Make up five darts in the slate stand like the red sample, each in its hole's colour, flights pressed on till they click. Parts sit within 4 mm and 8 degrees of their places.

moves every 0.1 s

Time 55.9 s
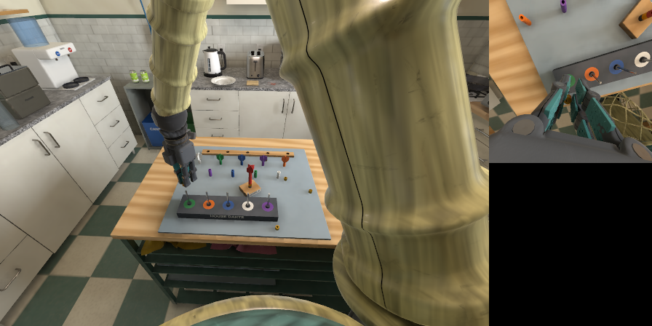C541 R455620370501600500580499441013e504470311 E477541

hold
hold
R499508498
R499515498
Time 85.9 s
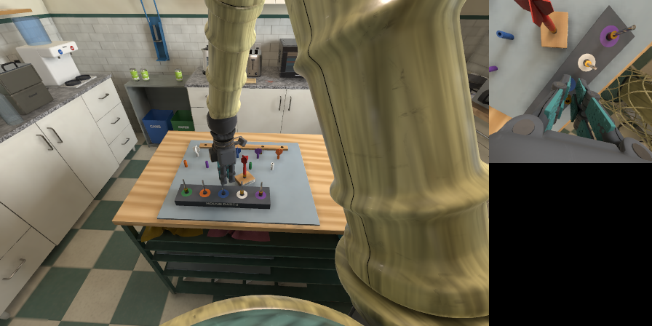C541 R487628380500600500534500406012e510471317 E477541

hold
R500506500
R500513500
R500519500
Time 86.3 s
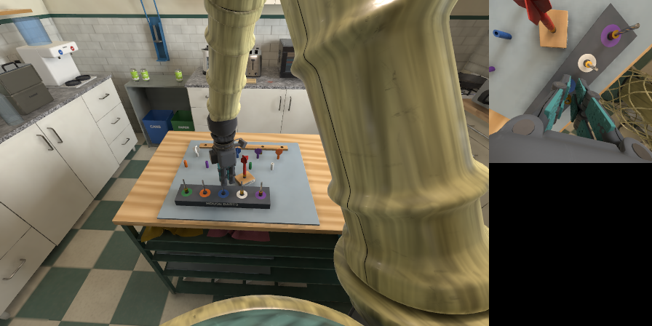C541 R487631380500600500534500406012e509472319 E477541

R500523500
R500523499
R500519499
R500513499
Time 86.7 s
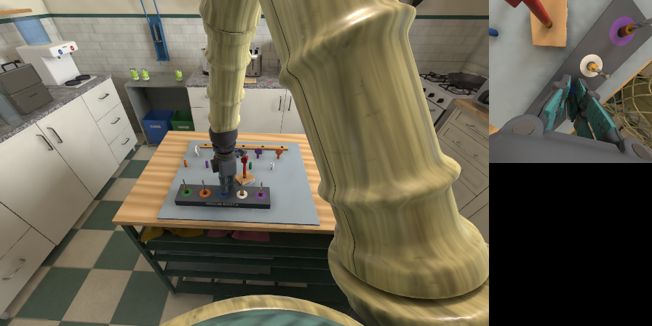C541 R487641380500600499534499406012e507478325 E477541

R500507500501500500514
R500503500
hold
hold
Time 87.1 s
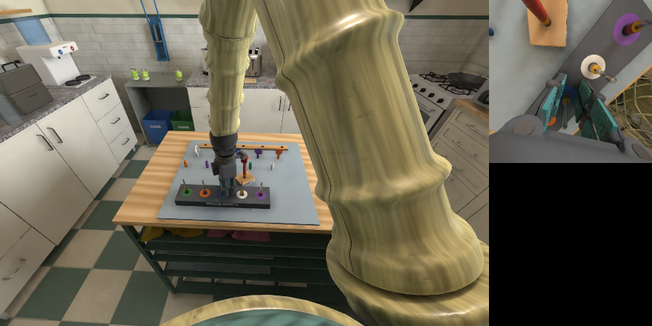C541 R487643380500600500534500406026e506479327 E477541

hold
hold
R500492500
R500483500
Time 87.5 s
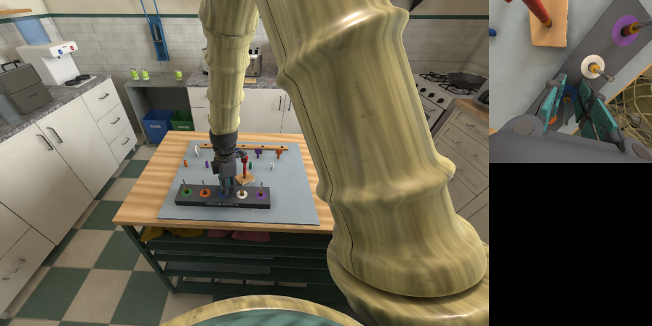C541 R487640380500600500534500406026e506478325 E477541

R501474499500499500500
R502468500500498500500e514482482
R506460506500494500500e522480481
R510455513499489500500e527480482
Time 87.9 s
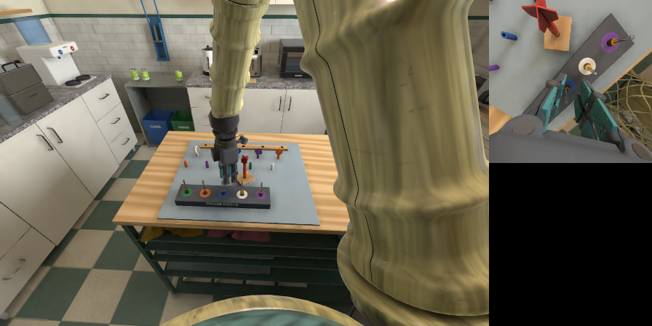C541 R489628381500600501538501408026e513470317 E477541

R512459524499485500500e530487493
R512469534500481500500e531496508
R508483546500477500500e529506525
R504495555500475500500e525516538
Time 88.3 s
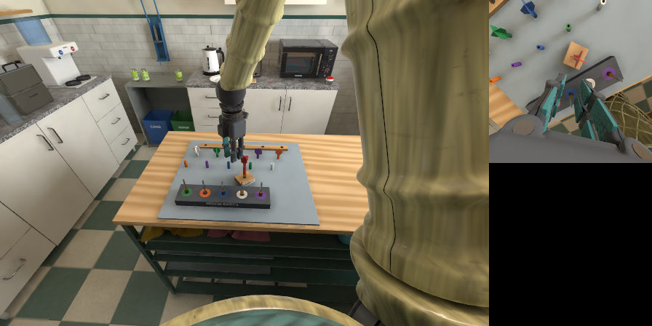C541 R493613398500600500567500425026e526468320 E477541

R499506558500474500500e520525545
R494516555500472500500e515532548
R488526549501472500500e508536548
R485533541501474500500e503537544
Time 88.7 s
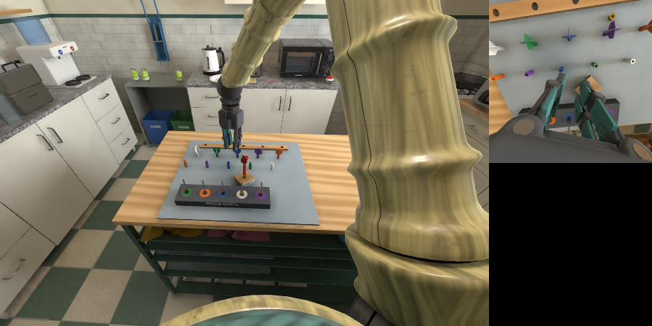C541 R490621421500600499591500459026e533481341 E477541

R485536528501476500500e500535536
R486536516501478500500
R490531506501481501500
R494525502501485501500
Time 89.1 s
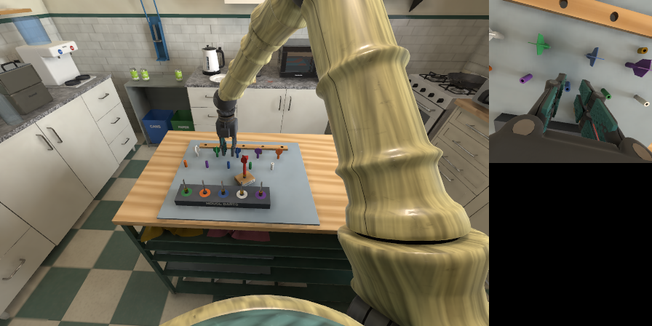C541 R486635428500600499599500489026e533494354 E477541

R497518500501491501500
R498511499501496500500
R499505499
hold
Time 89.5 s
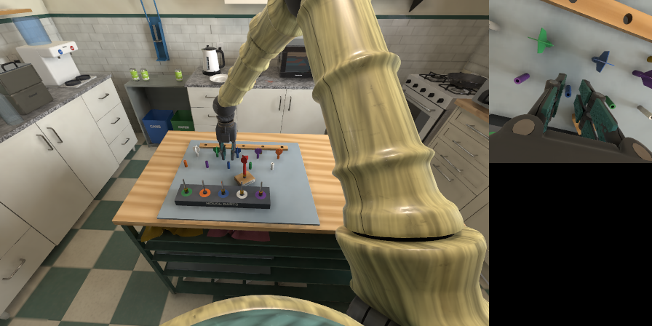C541 R485640428500600500600500495026e533498357 E477541

hold
hold
R500500499
hold
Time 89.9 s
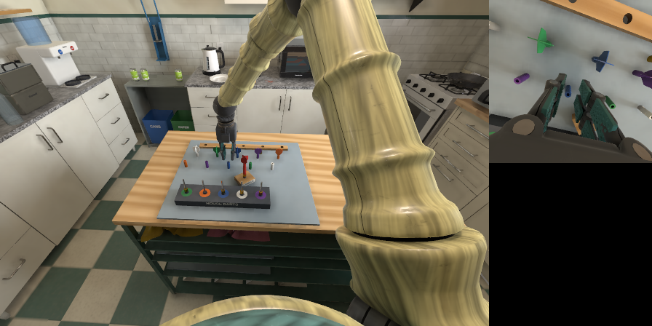C541 R485640428500600500600500495026e533498357 E477541

hold
hold
R500506499500499500495
R500512498
R500516499
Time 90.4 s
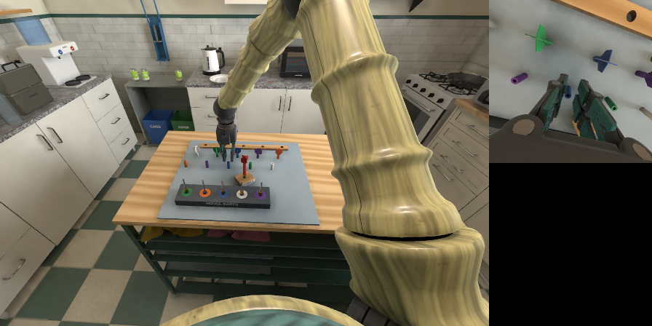C541 R485642427500600500600500496021e532499358 E477541

R500517500
R500514500
R499508499
R499502499
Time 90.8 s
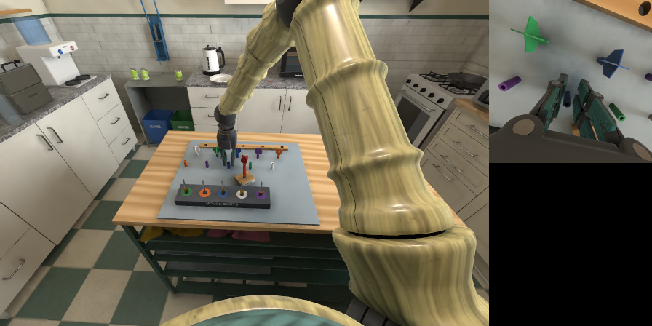C541 R485648427500600500600500496021e530502360 E477541

hold
R500500500500500500479
hold
hold
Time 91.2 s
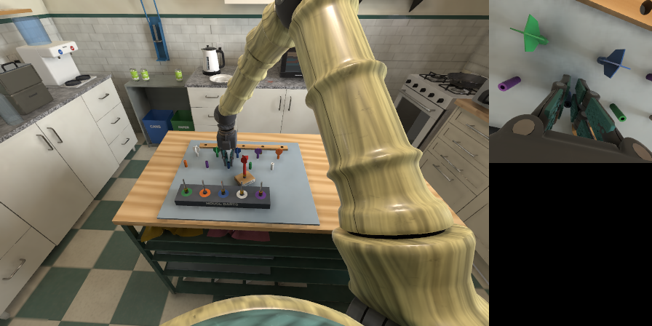C541 R485648427500600500600500496012e530502360 E477541

hold
hold
hold
R500490500
R500480498
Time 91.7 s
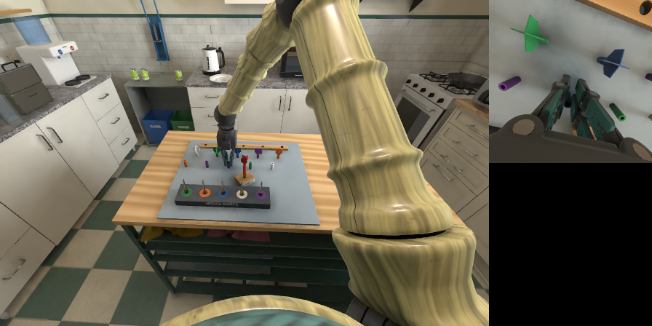C541 R485647427500600500600500496012e531501359 E477541

R499471491e510481488
R499467482e511475482
R499465469e507468473
R498466456499500500500e505464466
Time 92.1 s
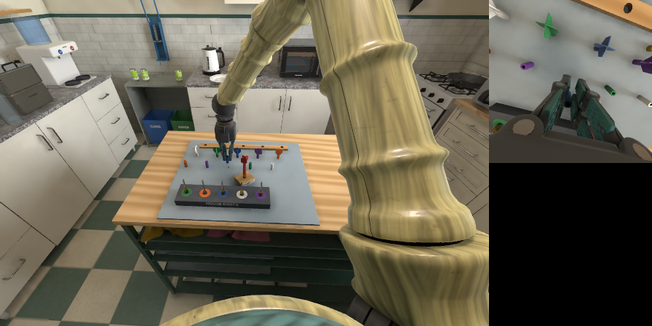C541 R485633419500600501600500496012e534490350 E477541

R497469448e503464463
R497473446e503466463
R498478450e503471466
R498482457e503477471
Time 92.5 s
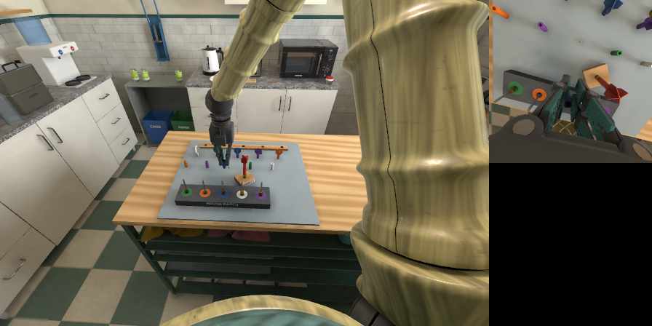C541 R484621397500600501600500496012e535475334 E477541

R498487464e503483476
R499491472
R499494481
R499496489
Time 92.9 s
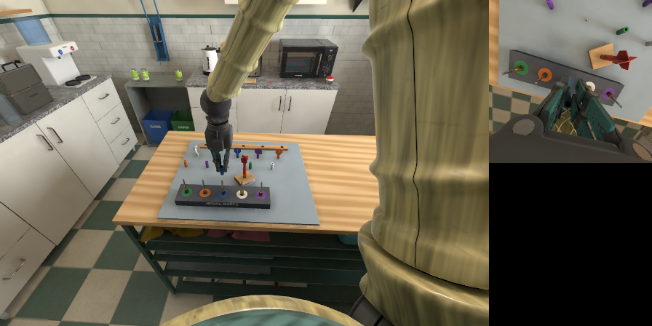C541 R483617384500600500600500496012e536469325 E477541

hold
hold
hold
hold
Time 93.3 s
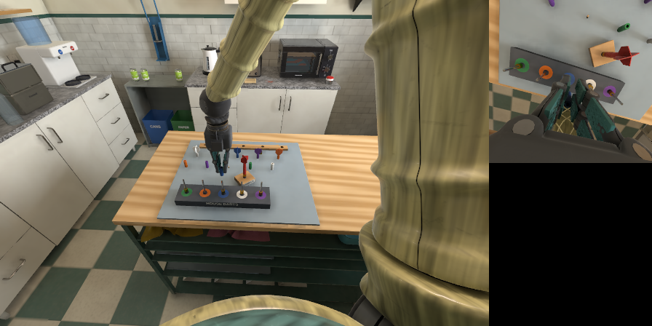C541 R483616383500600500600500496012e536469324 E477541

hold
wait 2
R499507498
R498514497
R499515498
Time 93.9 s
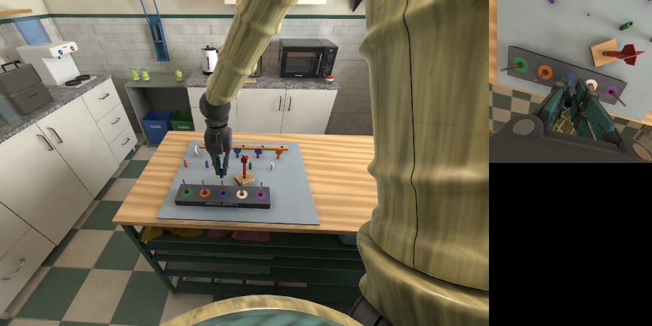C541 R483620383500600500600500496012e534470326 E477541

R499511500
R500508500
R500507499
R500505499
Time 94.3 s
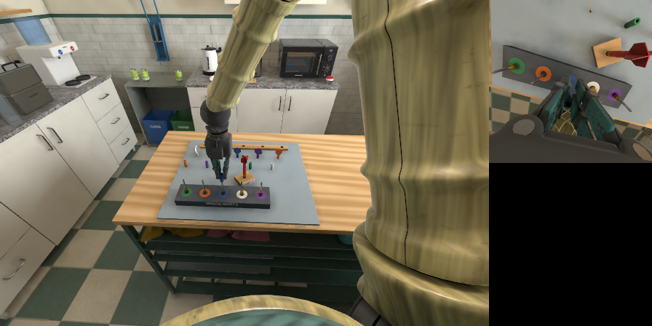C541 R483624383500600500600500496012e532471328 E477541

hold
hold
R500499500
hold
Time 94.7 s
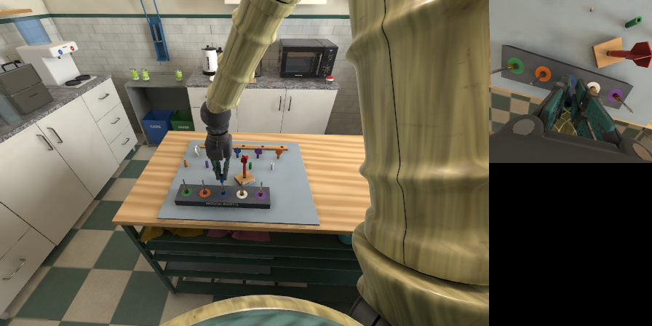C541 R483624382500600500600500496012e532472328 E477541

hold
R500506500
R500513500
R499518500
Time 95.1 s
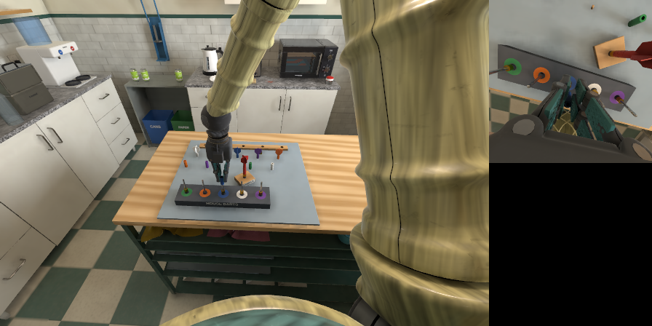C541 R483628383500600500600500496012e531473330 E477541

R499520500
R500518499
R500513499
R501508499
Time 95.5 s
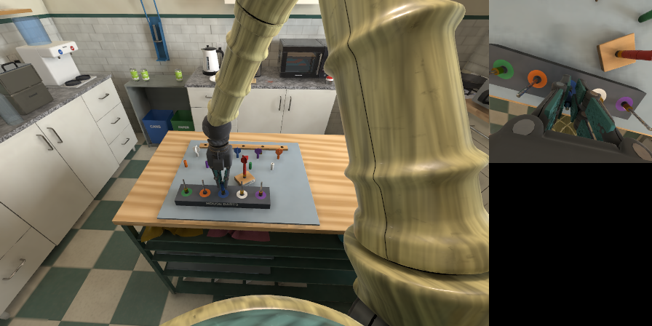C541 R483636382500600500600500496012e527477334 E477541

R500504500500500500513
hold
hold
hold
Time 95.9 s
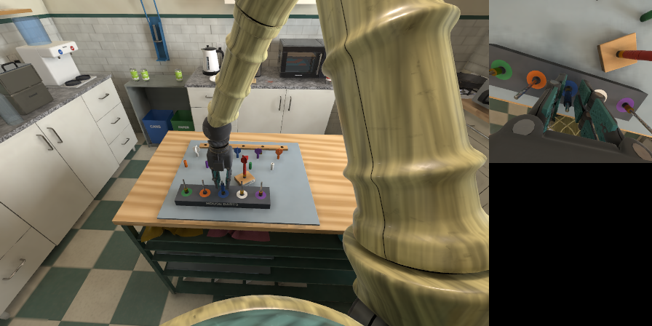C541 R483636382500600500600500496025e526477334 E477541

hold
hold
R500492500
R500483500e510492492
R498476504e512490491
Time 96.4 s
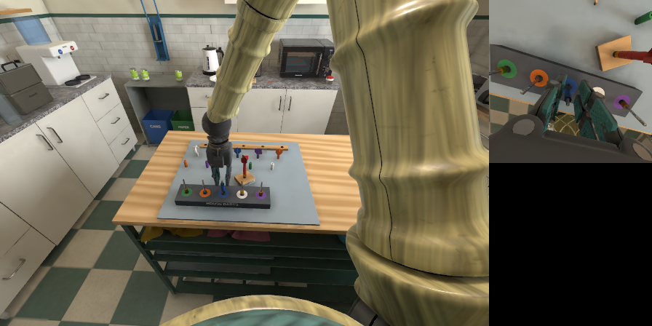C541 R483631383500600500600500496025e528476333 E477541

R494474511500500500503e510492493
R487478525e505500502
R481485538e499510513
R476496548e491520523
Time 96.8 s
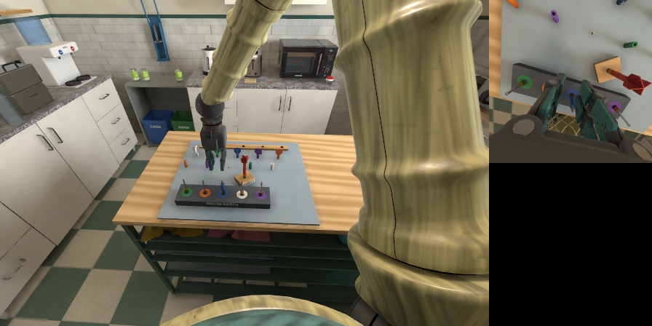C541 R476622396500600500600500496028e531476334 E477541

R474505552e486527529
R474513552e483532532
R476518549e482535531
R479521543e482535528
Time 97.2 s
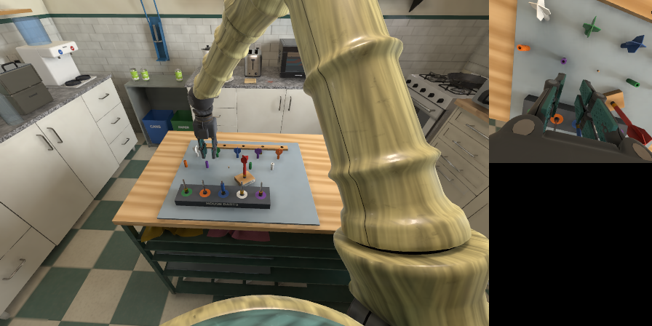C541 R465628418500600499600500496028e524490347 E477541

R482522536e484532524
R487522526e487526518
R492521516e491520513
R495516508e494513508
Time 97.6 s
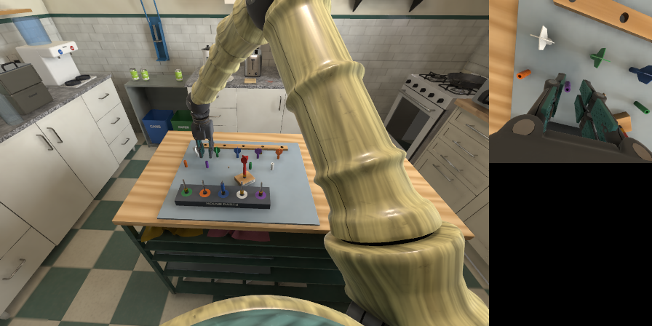C541 R460638428500600499600500496028e518502356 E477541

R498510503e497507504
R499505500e499502501
R500501499
hold
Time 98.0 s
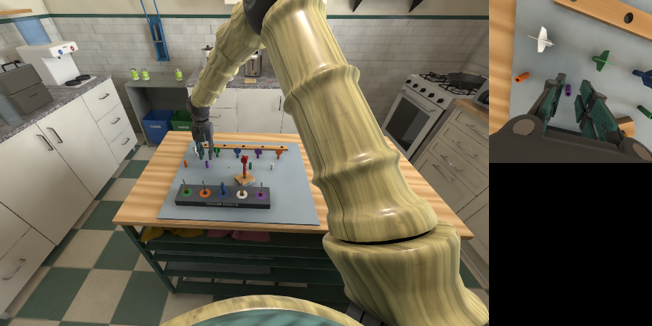C541 R460640429500600500600500496028e517504357 E477541

hold
hold
R500506500500501500494
R500512499
R500517499
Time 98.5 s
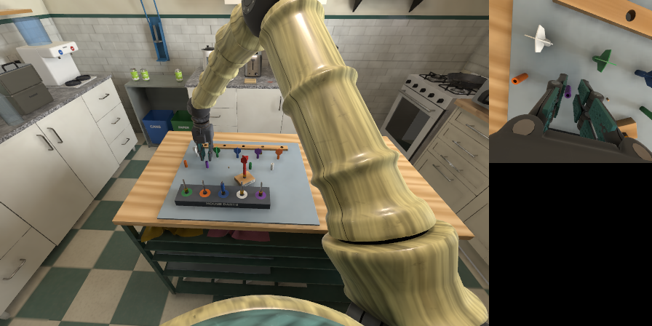C541 R460642429500600500600500495022e516506358 E477541

R500518500
R500514500
R500507500501500500500
hold
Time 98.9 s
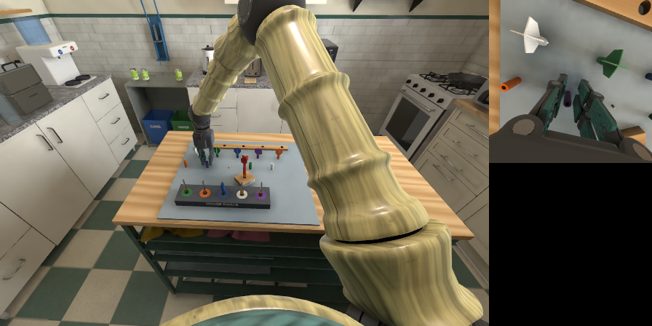C541 R460648429500600500600500495022e515509360 E477541

R500500499
hold
R500500500500500500478
hold
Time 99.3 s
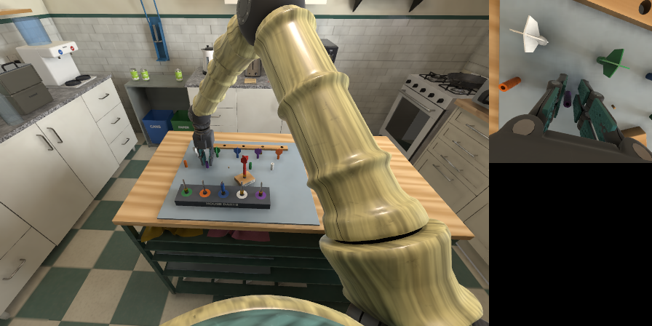C541 R460648429500600500600500495022e514509360 E477541

hold
hold
hold
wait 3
R500491500
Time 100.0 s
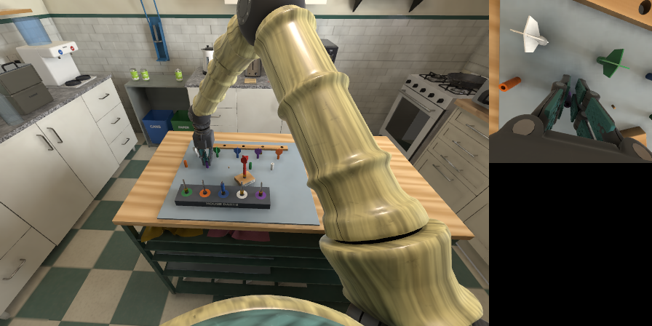C541 R460648429500600500600500495012e514509360 E477541

R501481499
R505472495
R511467491
R521465483e524469483
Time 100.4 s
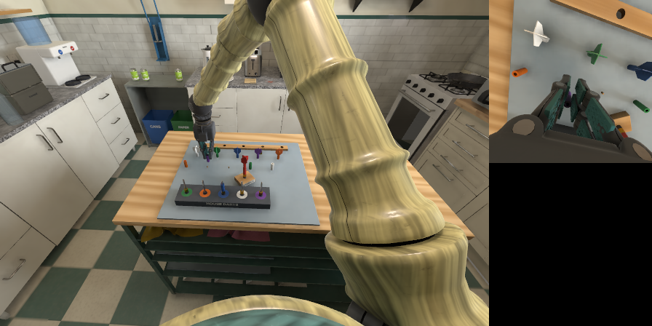C541 R464636426500600501600500495012e518501355 E477541

R530466475
R537468470
R539472468
R540476467
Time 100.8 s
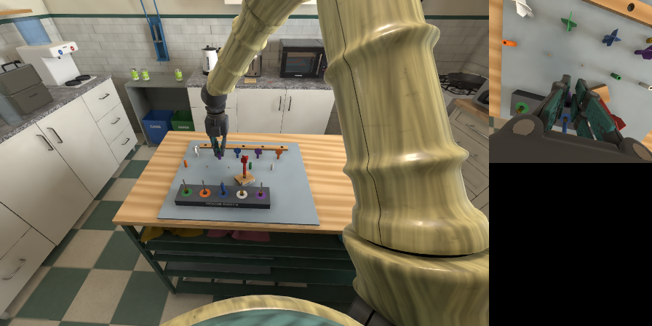C541 R478624415499600501600501495012e532484344 E477541

R542479466
R543482465e536474473
R544484465
R544487465
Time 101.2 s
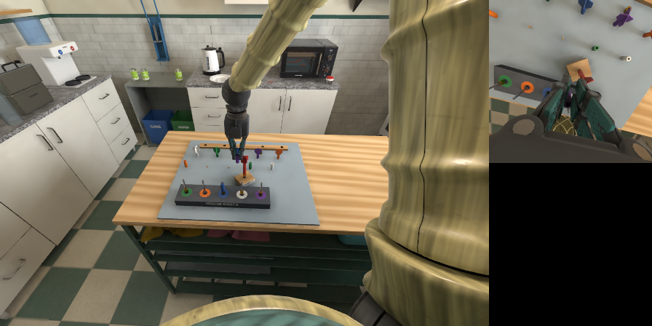C541 R499615398499600501600501495012e547472331 E477541

R542490466
R537494469
R531499474
R525504481
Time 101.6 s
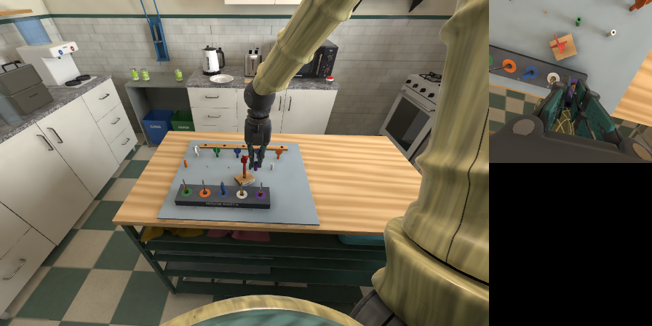C541 R515613385500600501600501495012e558465320 E477541

R518507486
R510508492
R504507496
R501504499
